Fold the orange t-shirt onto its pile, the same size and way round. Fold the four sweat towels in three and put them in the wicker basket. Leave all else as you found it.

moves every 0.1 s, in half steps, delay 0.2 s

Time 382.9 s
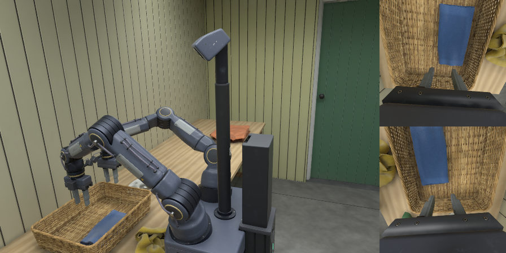C516 R393659557502600499408502539040e461590591 L373660511503600499592497461044e424569466

R537468517500500502500 L530466500
R525480512500500502500 L522476500500500502500
R512492505 L510488499
R506496502
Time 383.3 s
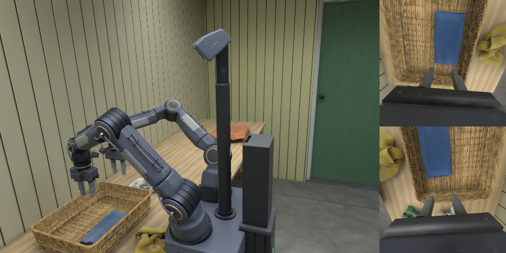C516 R402652562500600500408500539043e471582596 L380652511500600500592500461044e432562462

L502500498
hold
hold
B500495500
B499487500
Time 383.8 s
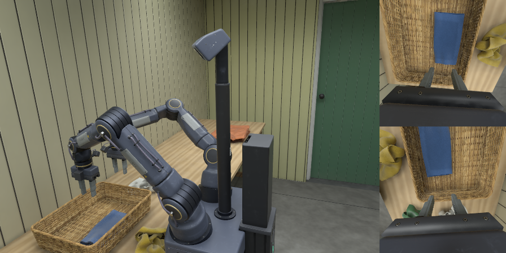C516 R402651562500600500408500539043e473581597 L381651511500600500592500461044e433561461

B498476500
B496466500
B496457500
B495451500
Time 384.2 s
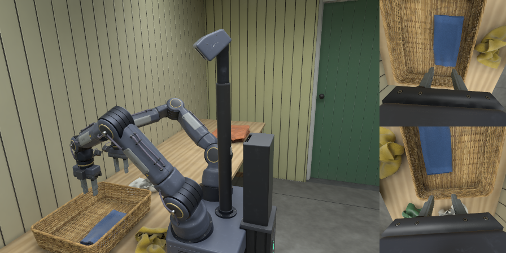C516 R404651566500600500408500539043e475581601 L383651515500600501592500461044e435561465

B495444500
B494438501
B494431501
B493430500
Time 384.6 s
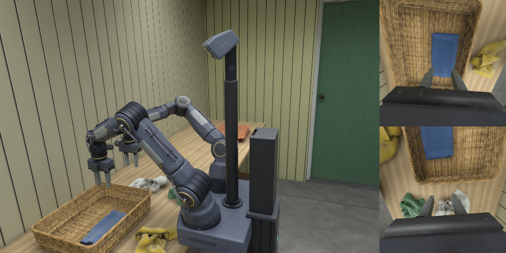C516 R414651584500600500408500539043e484581618 L392651533500600500592500461044e445561483

B493428500
B493429500
B494430500
B494431500
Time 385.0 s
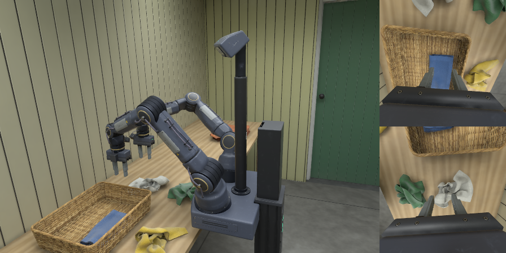C516 R429651610500600500408500539043e498581644 L407651559500600500592500461044e459561508

B494435500
B494440500
B495447500
B496456500
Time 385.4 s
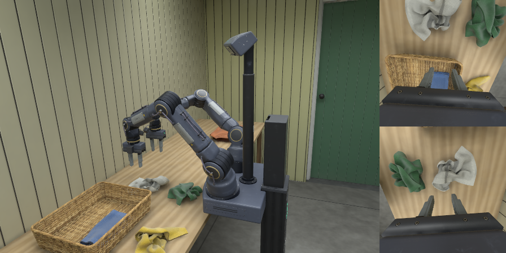C516 R442651634500600500408500539043e512581669 L420651583500600500592500461044e472561533

B497464500
B497473500
B498483500
hold
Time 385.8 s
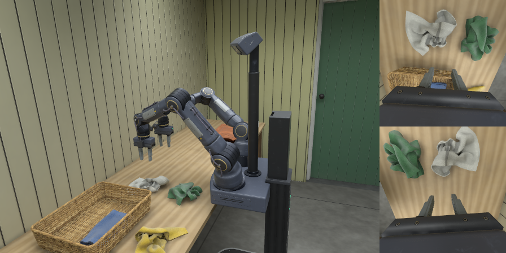C516 R451651652500600500408500539043e521581686 L429651601500600500592500461044e482561550

hold
hold
hold
hold
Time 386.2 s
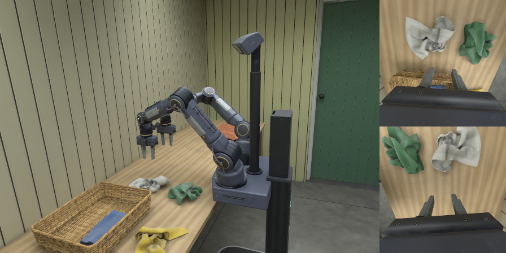C516 R453651655500600500408500539043e523581690 L432651604500600500592500461044e484561554

B501500500
B509497500
B523492501
B538487502
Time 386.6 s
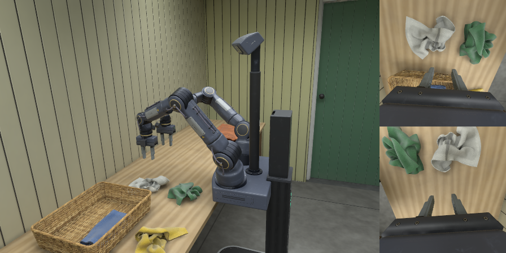C516 R453651655500600500408500539043e523581690 L431651604500600500592500461044e484561554

B546485502
B548484502
B539487502
B525492501
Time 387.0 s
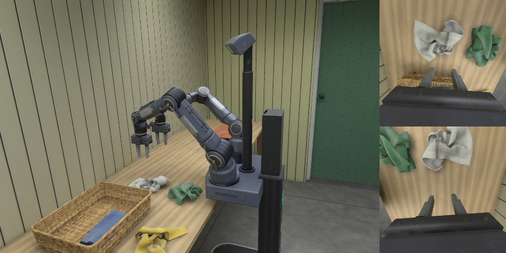C516 R442651664500600500408500539043e512581699 L421651613500600500592500461044e473561563

hold
hold
hold
hold
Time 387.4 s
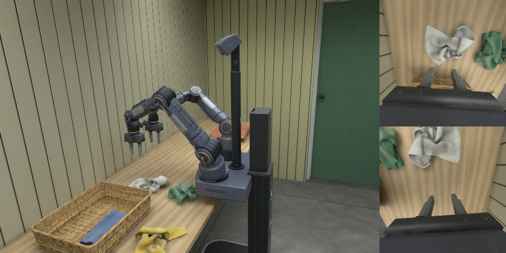C516 R433651672500600499408500538043e503580707 L411651621500600500592500462044e465561571

hold
hold
hold
hold
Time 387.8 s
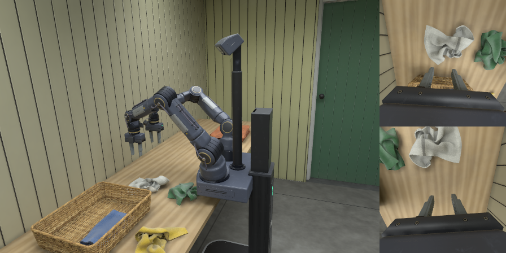C516 R433651671500600500408500538043e503581706 L412651620500600500592500462044e465561571

hold
hold
R487506493500502500500 L496502496500494500500
R471516484500504500500 L489508491500486500500
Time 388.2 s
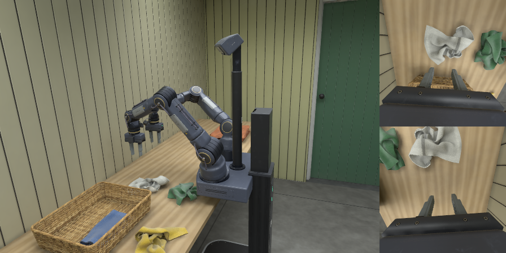C516 R433651671500600500408500538043e503581707 L412651620500600500592500462044e465561571

R454532475500506498500 L479518486500476498500
R442542470500508498500 L475528482500470498500
R438550469500510498500 L472538480500466498500
R442554470500510498500 L477544482500464498500
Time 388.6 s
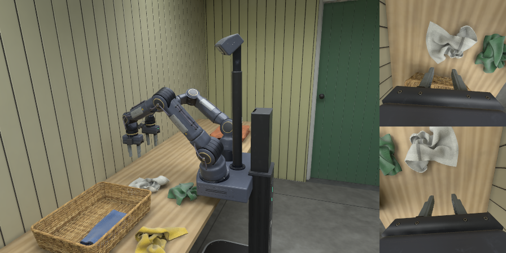C516 R426656668501600499409501541043e497584703 L409654618501600500596499473044e463562571

R448558472498510498500 L479550482500464498500
R452560473498508500500 L481556483500464498500
R458560479500508500500 L485560485500466498500
R464564479500508500500 L487564487500466500500
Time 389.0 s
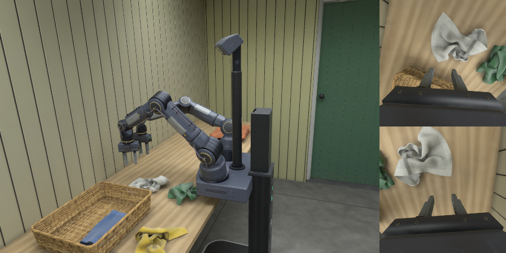C516 R414667662503600498412503548043e485595694 L403664614503600500600497499044e458566573

R470568480500508500500 L491570487500470500500
R473572482500506500500e471564466 L493580488500474498500
R479570484498504500500e474566472 L495584490500478498500
R483570487498502498500 L495584490500482498500
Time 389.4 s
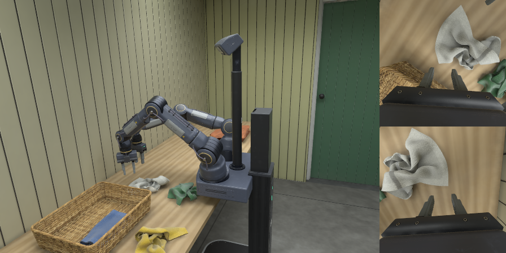C516 R406682658504600498415504553043e477606686 L400678612504600501598496522044e453572576

R489554493500502500500 L498566494502486500500
R496536494500502500500 L500548496502490500500
R500514496 L502522500
hold
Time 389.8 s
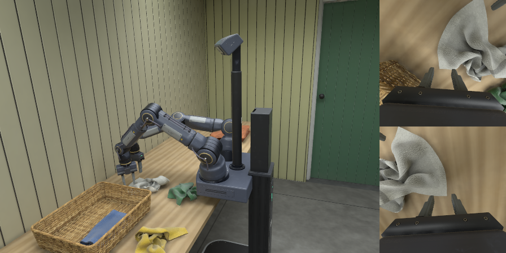C516 R402695655505600498416505554043e473618680 L399694610505600502594495534044e446581579

R504500500
hold
hold
L504498500
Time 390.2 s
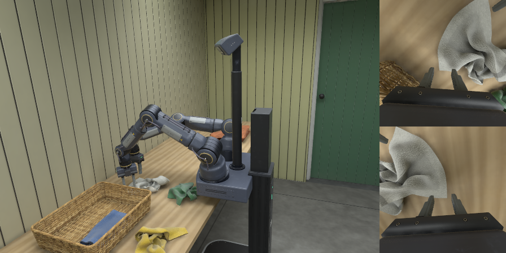C516 R402696655505600497416505554043e473619679 L399696610505600502594495534044e445583579

R502506502 L504508500
R502524502 L502526502
R504540504 L500540504498500500500
R502544504 L500544504
R502532504 L502532504
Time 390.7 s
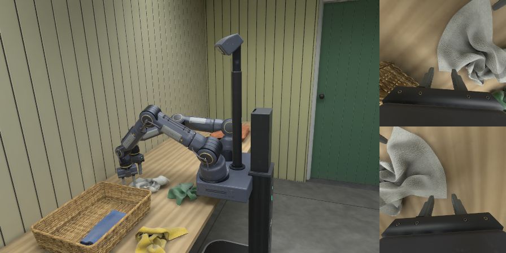C516 R402698655505600497416505554043e473621679 L399698610505600502594495534044e444585580

R504516502 L502516502
hold
hold
hold
